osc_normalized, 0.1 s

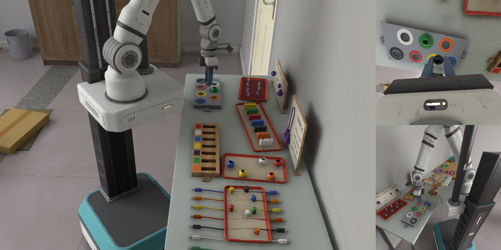R 66 393 95, 1 -1 -100, 93 -37 1, 26. Base. Camera 1222 -523 846, -68 47 -56, 57 82 0

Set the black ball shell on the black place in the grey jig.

[-0.140, 0.066, -0.003, 0.003, 0.002, -0.066, 0.62, 0.000, 0.000, 0.000]
